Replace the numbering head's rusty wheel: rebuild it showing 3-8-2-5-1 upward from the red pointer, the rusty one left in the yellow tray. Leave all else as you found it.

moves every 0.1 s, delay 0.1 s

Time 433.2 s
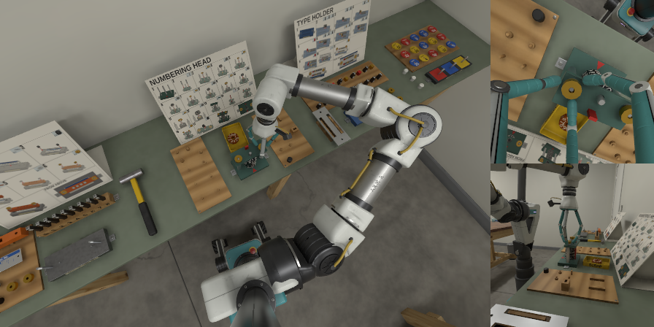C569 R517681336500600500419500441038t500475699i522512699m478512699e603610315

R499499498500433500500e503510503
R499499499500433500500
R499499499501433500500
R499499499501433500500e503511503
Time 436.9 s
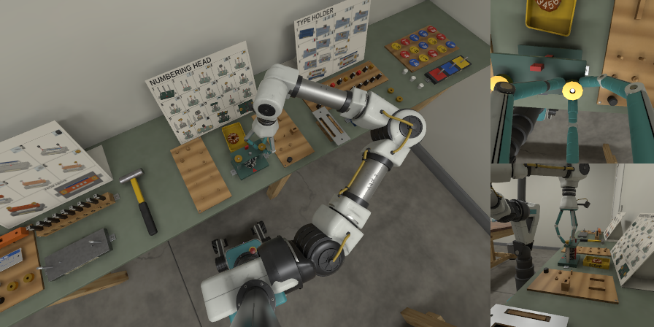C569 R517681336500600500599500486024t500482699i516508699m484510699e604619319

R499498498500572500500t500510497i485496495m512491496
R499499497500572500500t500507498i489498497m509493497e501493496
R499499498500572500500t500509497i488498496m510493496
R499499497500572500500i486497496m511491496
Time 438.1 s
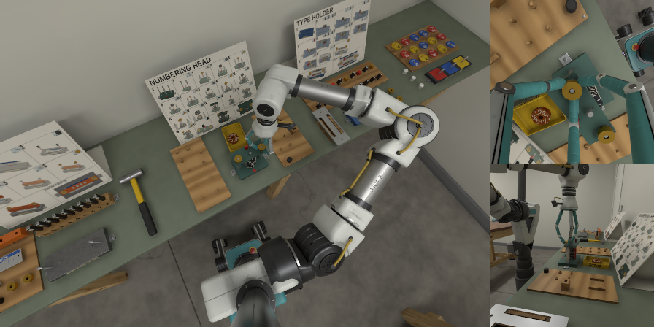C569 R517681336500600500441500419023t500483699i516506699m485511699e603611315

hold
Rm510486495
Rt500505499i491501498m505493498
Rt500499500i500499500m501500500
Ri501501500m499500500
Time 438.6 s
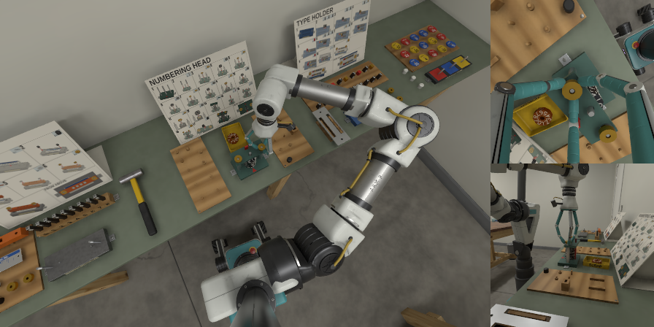C569 R517681336500600500440500420024t500482699i517506699m485512699e603611315

Rt500499500i501502500m498501500
Rt500499500i501502500m498501500
Rt500498500i501502500m497501500
Rt500494500i504504500m495502500
Ri504504500m495501500
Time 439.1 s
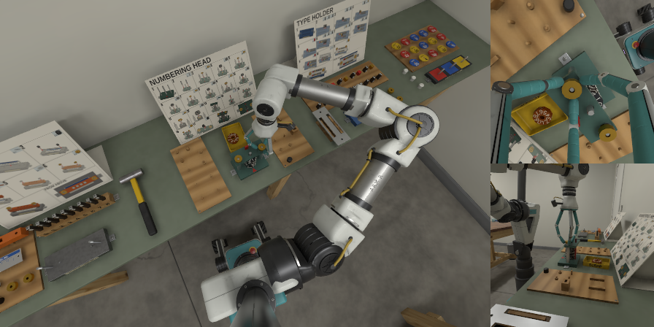C569 R517681336500600500440500420031t500478699i520508699m482513699e603611315

Ri502504500m497500500
hold
R500494499i500501500
R500484498m499500500
R511479498500499500500t500501500i498499500m502498500
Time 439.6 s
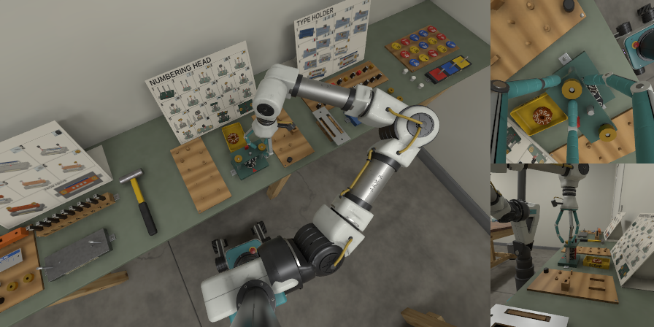C569 R517680336500600500440500420039t500474699i523513699m478514699e603611315

R531483496500497500500t500506499i492496498m507495498
R551492494500495500500t500501500i498499500m501499500
R564499493500494500500t500505499i494497499m505497499
R565510493500494499500t500499501i503502501m497502501
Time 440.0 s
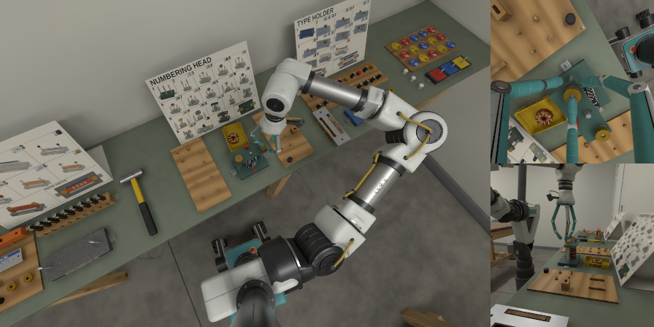C569 R526675336500600500442500418030t500477699i518510698m482510698e611613311

R559524494500495499500
R545539494500496499500i504502501m497502501
R529550495t500499500e526536477
R515551497500498499500e516526485
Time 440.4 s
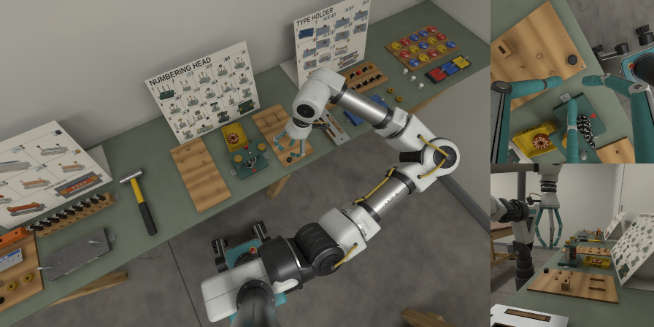C569 R546684334499600500448500415034t500477700i520512700m479512699e627631299

R505545498e509516491
R501532498e505511495
R500517498e503508497
hold
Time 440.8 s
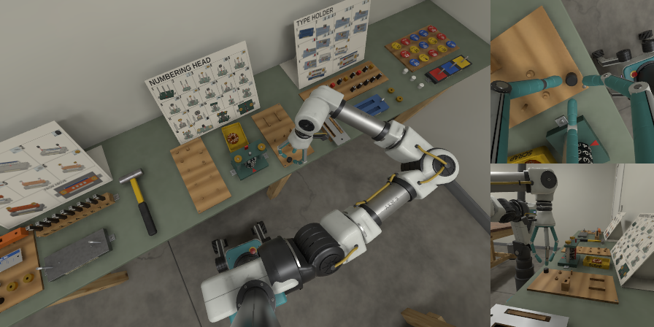C569 R549698333500600500449500414035t500476700i521512700m479512700e629634297

hold
hold
R499499499
R499500499
R499505499
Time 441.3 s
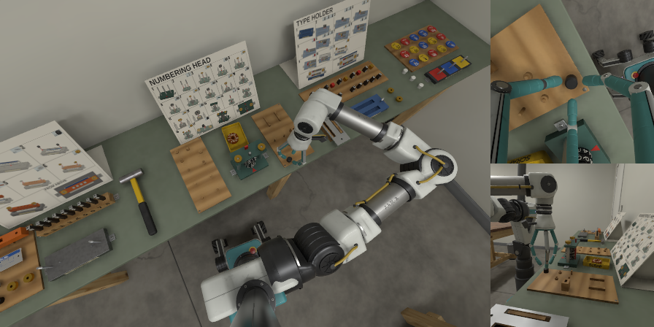C569 R549700334500600500449500414035t500476700i521512700m479512700e629635297

R499511500
R500516500
R500517500
R500512499
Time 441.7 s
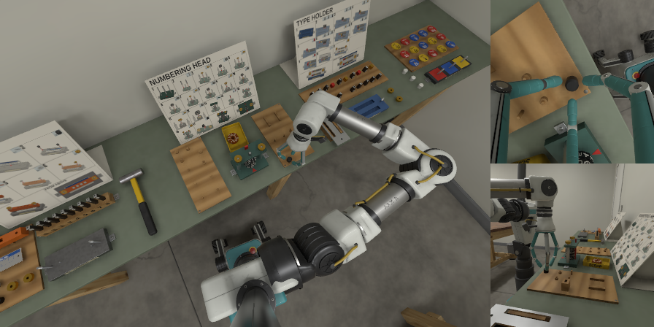C569 R549704334500600500449500414035t500476700i521512700m479512700e629636297

hold
hold
Rt500503500i497498500m502498500
Rt500505500i495497500m504497500
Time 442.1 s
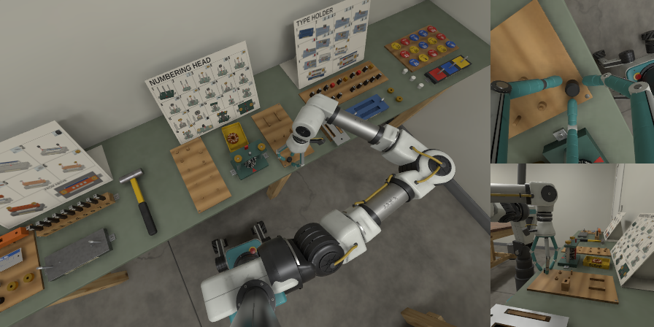C569 R549706334500600500449500414035t500476700i521512700m479512700e629637297

Rt500505500m504497500
Rt500505500i496497500m505498500
Rt500506498i493496498m507497498
Rt500519493i476486490m523487490
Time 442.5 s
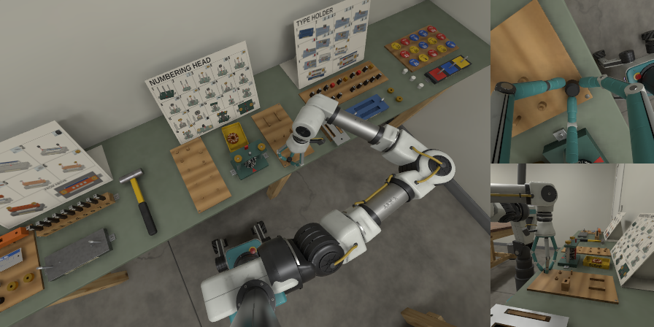C569 R549706334500600500449500414021t500483699i515508700m485509699e629637297

Rt500502499i497498499m503498499
Rt500508498i489494496m511493496
R499497498t500517495i478488491m522487491
R499491498t500524490i470483485m530482485
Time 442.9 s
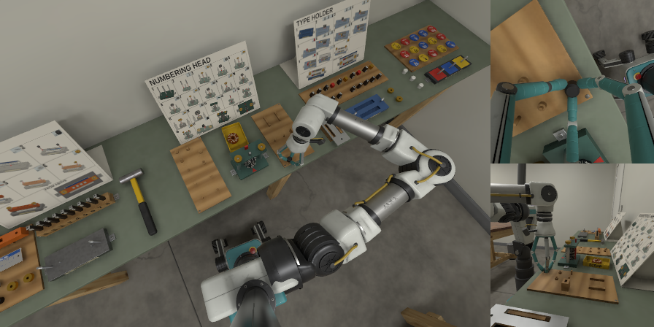C569 R549706334500600500449500414017t500485698i513507699m487508699e629637297

R499481499t500521492i472485487m528483487
R499468499t500517494i476487489m524485489
R499456499t500515495i477488490m523485490
R496445498i478488490m522485490
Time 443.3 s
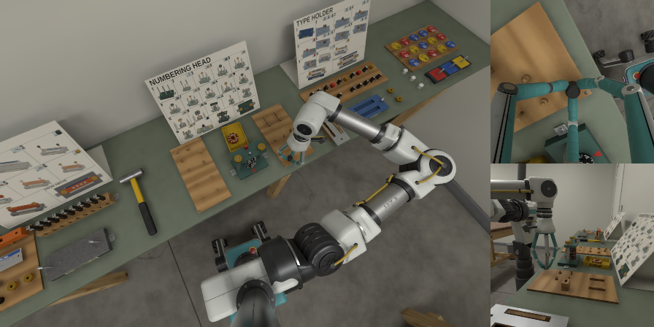C569 R549701334500600500449500414015t500487698i512506699m487508699e629636297

R491440498t500514495i478489491m521486491e491477506
R479442497i479490491m520487491e484468512
R466449496t500513496
R452463494i480490492m520487492
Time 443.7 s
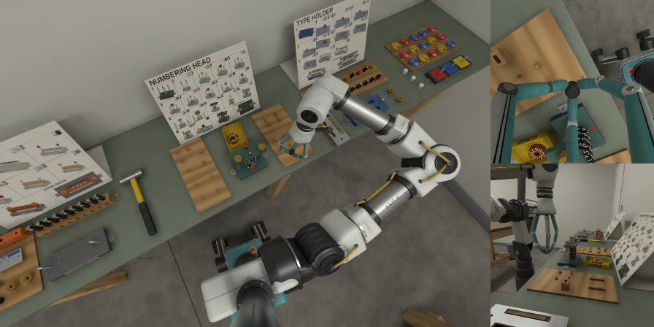C569 R547683334500600500449500414015t500487698i512507699m487508699e626628299

R442477493
R436490493e456465529
R434496493t500512496i482491492m519489492e453468528
R436498493t500511496i483492493m518489493e454472525
